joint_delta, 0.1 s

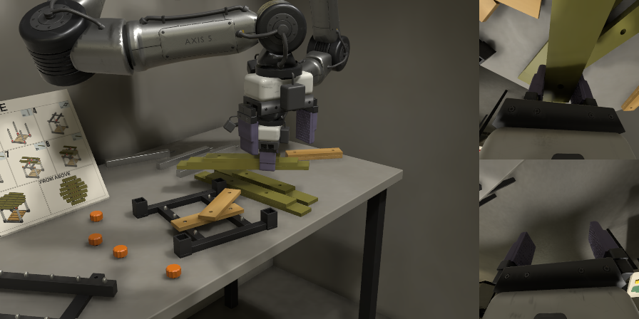R joints 51 35 -66 105 59 -97 62, 476 -152 1050, 0 0 -100, 0 100 0, 94. L joints -21 27 -58 119 -4 -84 113, 74 92 835, -1 -3 -100, -78 63 -1, 42. Torso joints 536. Base. Camera 1157 -610 1317, -81 47 -35, 50 87 -1

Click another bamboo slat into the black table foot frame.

L513593489521550548423482 B500500500
